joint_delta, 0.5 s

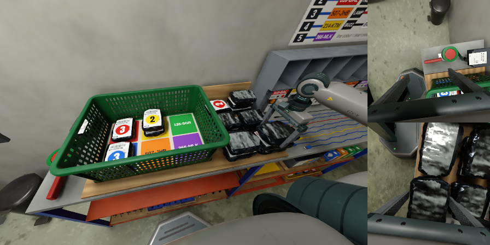R joints 124 101 -118 124 -92 98 -60, 352 -558 127, 0 0 -100, 99 -10 0, 128. L joints 135 74 -114 119 -71 101 -52, 442 435 295, 0 0 -100, 99 -12 0, 128. Torso joints 629. Base. Head -18 46. Camera 129 -26 595, 66 -22 -72, -31 -95 0

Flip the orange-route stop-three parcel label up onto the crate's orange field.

R510495529497525531501482 L495487509499527480515500 B500500500 E501500
